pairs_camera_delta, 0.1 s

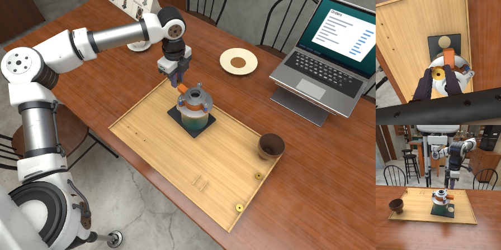R -37 -155 761, 3 51 86, 64 -67 38, 24. Base. Camera 1537, -2 -51 -86

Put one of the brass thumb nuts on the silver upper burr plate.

position x=+7 y=+28 z=-14 rotation rx=-0.7 ry=-7.2 rz=-11.5 grip=-6 | base forward=+0 left=+0 turn_left=+0.0
